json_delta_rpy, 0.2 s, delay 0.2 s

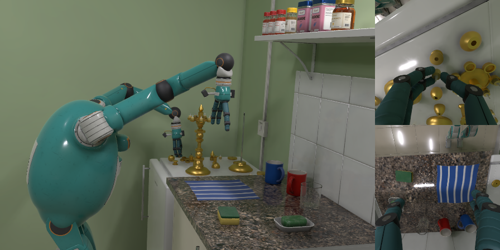R 510 -321 368, 0 0 -100, 0 100 0, 126, tips 0 -75 146, 12 74 147, -12 74 147. L 526 445 62, 13 -11 -98, 44 90 -4, 8, tips 0 13 145, 12 -13 146, -12 -11 147. Base. Camera -9 -1883 633, 24 96 -17, 97 -23 4

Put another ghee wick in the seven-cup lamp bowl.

{"left": {"position": {"x": 21.1, "y": 40.0, "z": -0.1}, "rotation": {"roll": 0.1, "pitch": -0.1, "yaw": 6.8}, "grip": 0.00, "thumb": {"thumb_x": 0.0, "thumb_y": -1.1, "thumb_z": 0.0}}}
